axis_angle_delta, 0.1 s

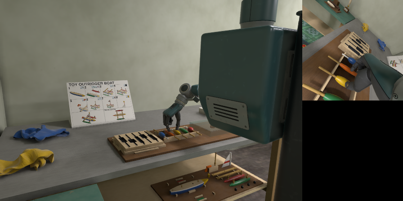R 588 -187 56, 0 1 -100, 8 100 1, 25, tips 14 12 125, 16 61 124, 6 43 74, -10 40 66, -22 39 59. Base. Camera -252 473 422, 83 -52 -20, -53 -85 1

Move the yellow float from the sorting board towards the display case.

position: -0.8 -0.3 -2.8; rotation: -0.53 0.78 0.34 1.8; gripper: 2.0; thumb: 0.0 0.5 -0.1; index: 0.0 -0.2 0.1; middle: 0.0 0.0 0.0; ring: 0.0 0.0 0.0; little: 0.0 0.0 0.0
base: 0.0 0.0 -0.1
